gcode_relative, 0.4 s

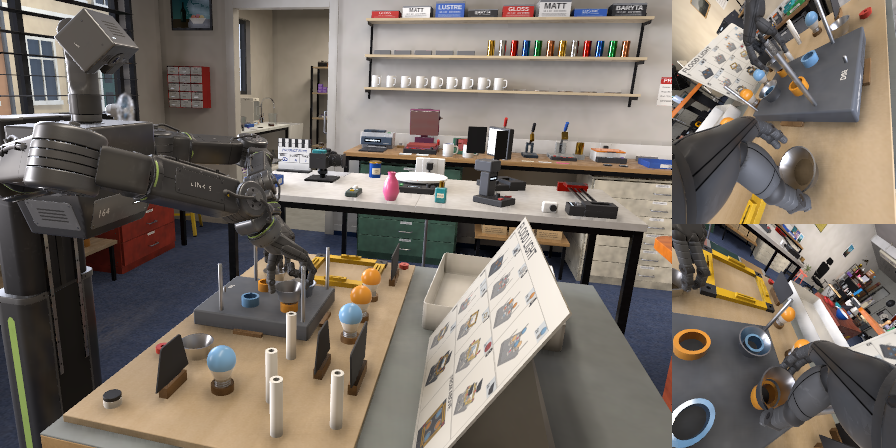R 548 -77 98, 0 -2 -100, 76 65 -2, 53, tips 13 6 105, 20 72 105, 5 72 105, -9 35 51, -18 34 46. L 433 148 57, 0 0 -100, -76 65 0, 68, tips 12 1 105, 20 -79 106, 5 -80 105, -8 -34 55, -18 -32 50. Base. Camera 860 -964 476, -23 94 -26, 97 25 3

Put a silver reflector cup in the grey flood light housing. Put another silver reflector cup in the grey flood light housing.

T1 G91 G1 X0.6 Y0.1 Z-10.9 A-1.4 B-0.1 C0.0 S50.2
T2 G91 G1 X0.6 Y-0.2 Z-10.7 A0.0 B0.0 C0.0 S68.4
